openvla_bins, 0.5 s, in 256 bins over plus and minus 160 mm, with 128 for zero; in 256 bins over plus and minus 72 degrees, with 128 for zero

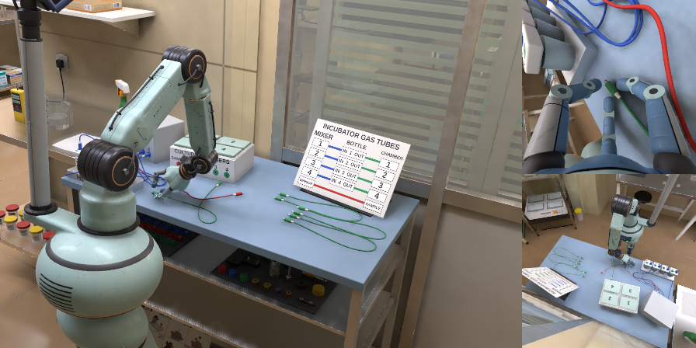R -367 58 1922, -72 42 56, 54 84 8, 26, tips 0 -21 147, 19 10 147, -18 11 147. Base. Camera 897, 5 -91 -42

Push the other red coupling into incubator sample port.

128 121 125 128 128 128 48 128 128 128 128 128 128 128 128 128 128 128 128
